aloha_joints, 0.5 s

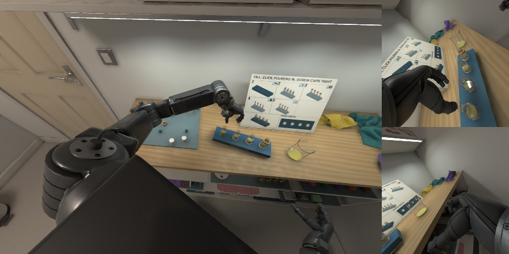R joints -35 28 -1 121 -42 -21 147, 411 -272 919, 77 54 -34, 57 -82 -1, 81, tips 13 -10 103, 18 89 104, 4 90 105, -11 90 102, -24 88 86. L joints 50 37 -51 94 60 -65 -2, 570 117 991, 1 0 -100, -70 71 -1, 44, tips 13 -11 105, 20 -67 105, 6 -67 105, -8 -34 55, -18 -33 50. Torso joints 811. Base. Head 36 52. Camera 113 44 1474, 50 36 -79, 59 -81 0
[0.875, 0.638, -0.894, 1.647, 1.052, -1.140, -0.038, 0.54, 0.013, -0.011, 0.105, 0.020, -0.067, 0.105, 0.006, -0.067, 0.105, -0.008, -0.034, 0.055, -0.018, -0.033, 0.050, -0.616, 0.494, -0.025, 2.115, -0.741, -0.358, 2.557, 1.00, 0.013, -0.010, 0.103, 0.018, 0.089, 0.104, 0.004, 0.090, 0.105, -0.011, 0.090, 0.102, -0.024, 0.088, 0.086, 0.811, 0.000, 0.000, 0.000, 0.626, 0.910]

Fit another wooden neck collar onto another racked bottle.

[0.716, 0.957, -0.759, 1.688, 1.265, -1.035, -0.232, 0.54, 0.013, -0.012, 0.105, 0.020, -0.068, 0.105, 0.006, -0.067, 0.105, -0.008, -0.033, 0.056, -0.018, -0.033, 0.050, -0.615, 0.494, -0.026, 2.115, -0.741, -0.360, 2.557, 1.00, 0.013, -0.010, 0.103, 0.018, 0.089, 0.104, 0.004, 0.090, 0.105, -0.011, 0.090, 0.102, -0.024, 0.088, 0.086, 0.811, 0.000, 0.000, 0.000, 0.626, 0.910]
